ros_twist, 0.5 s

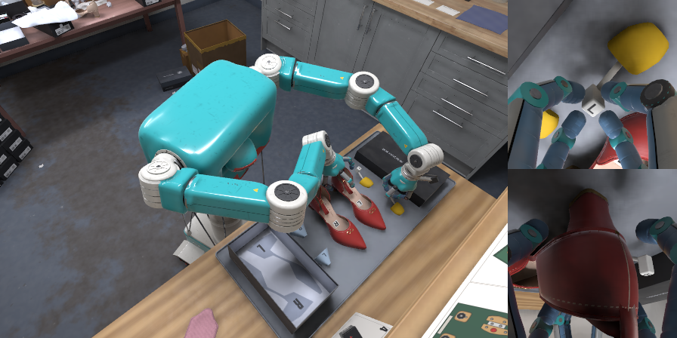R 419 162 77, 47 29 -83, 29 84 45, 88, tips 0 -51 123, 51 0 123, 0 51 123, -51 0 123. L 591 212 54, -9 3 -100, 94 -33 -10, 22, tips 0 18 122, 17 0 122, 0 -17 122, -17 0 122. Base. Camera 463 -510 925, -31 51 -80, 86 52 0

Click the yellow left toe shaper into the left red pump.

right_twist: {linear: {x: 0.000, y: 0.000, z: -0.001}, angular: {x: 0.00, y: 0.00, z: 0.00}}
right_gripper: {position: 0.072}
right_thumb: {thumb_x: 0.000, thumb_y: 0.018, thumb_z: 0.000}
right_index: {index_x: -0.019, index_y: 0.000, index_z: 0.000}
right_middle: {middle_x: 0.000, middle_y: -0.019, middle_z: 0.000}
right_ring: {ring_x: 0.019, ring_y: 0.000, ring_z: 0.000}
left_twist: {linear: {x: 0.000, y: 0.000, z: 0.000}, angular: {x: 0.00, y: 0.00, z: 0.00}}
left_gripper: {position: 0.009}
left_thumb: {thumb_x: 0.000, thumb_y: -0.017, thumb_z: 0.001}
left_index: {index_x: -0.018, index_y: 0.000, index_z: 0.001}
left_middle: {middle_x: 0.000, middle_y: 0.018, middle_z: 0.001}
left_ring: {ring_x: 0.018, ring_y: 0.000, ring_z: 0.001}
cmd_vel: {linear: {x: 0.000, y: 0.000}, angular: {z: 0.000}}
